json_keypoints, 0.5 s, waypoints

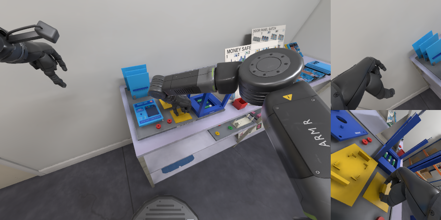R 549 -83 28, -7 -10 -99, 37 -93 6, 15, tips 15 24 124, 15 66 125, 6 44 70, -10 40 62, -21 39 56. L 500 347 273, 24 9 -97, -91 -33 -26, 40, tips 15 -9 125, 15 -85 125, 6 -44 74, -10 -40 66, -21 -39 59. Base. Head 0 38. Camera 157 2 469, 68 0 -73, 0 -100 0
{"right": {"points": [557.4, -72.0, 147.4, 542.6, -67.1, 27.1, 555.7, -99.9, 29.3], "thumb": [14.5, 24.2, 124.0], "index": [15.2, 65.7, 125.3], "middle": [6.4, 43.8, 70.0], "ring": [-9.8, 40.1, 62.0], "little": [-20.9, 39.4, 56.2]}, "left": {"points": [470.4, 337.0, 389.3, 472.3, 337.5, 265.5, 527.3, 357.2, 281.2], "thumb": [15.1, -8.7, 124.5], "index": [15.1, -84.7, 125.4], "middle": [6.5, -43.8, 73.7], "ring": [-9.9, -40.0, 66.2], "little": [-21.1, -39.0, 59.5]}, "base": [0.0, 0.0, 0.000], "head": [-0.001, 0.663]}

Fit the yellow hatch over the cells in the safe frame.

{"right": {"points": [556.6, -71.6, 171.7, 544.5, -74.2, 51.9, 552.1, -93.3, 53.3], "thumb": [16.3, 41.2, 119.6], "index": [17.9, 47.8, 119.8], "middle": [6.5, 43.8, 64.8], "ring": [-9.7, 40.5, 57.8], "little": [-21.1, 40.5, 52.4]}, "left": {"points": [470.7, 336.9, 389.2, 472.6, 337.4, 265.5, 527.5, 357.1, 281.1], "thumb": [15.1, -9.0, 124.5], "index": [15.1, -84.0, 125.4], "middle": [6.5, -43.8, 73.8], "ring": [-10.0, -40.0, 65.7], "little": [-20.9, -38.9, 59.5]}}
